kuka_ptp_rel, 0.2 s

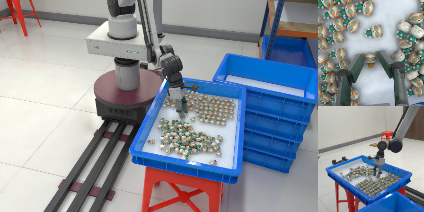R joints -41 51 154 11 78 136, 513 476 484, 3 28 -96, 99 -12 0, 31. Torso joints 36. Base. Camera 1601 645 1324, -78 -21 -59, -26 97 1

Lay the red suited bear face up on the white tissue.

PTP_REL {A1 0.17, A2 -2.47, A3 -3.24, A4 0.21, A5 -0.10, A6 0.06}
